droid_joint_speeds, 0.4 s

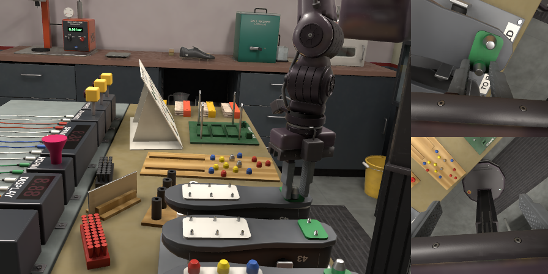R joints 148 11 -101 98 -84 56 174, 376 23 589, 0 0 -100, 0 -100 0, 110. L joints -6 117 -100 108 16 9 52, 17 590 154, 0 0 -100, -59 -81 0, 27. Torso joints 937. Base. Camera -238 1269 487, 54 -78 -32, -81 -58 5

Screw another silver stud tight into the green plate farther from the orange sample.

[0.00, 0.00, 0.00, 0.00, 0.00, 0.00, 0.01, 0.00, 0.36, 0.03, -0.18, 0.01, -0.21, 0.01, 1.98, 0.75, 0.002, 0.000, 0.000, 0.000]
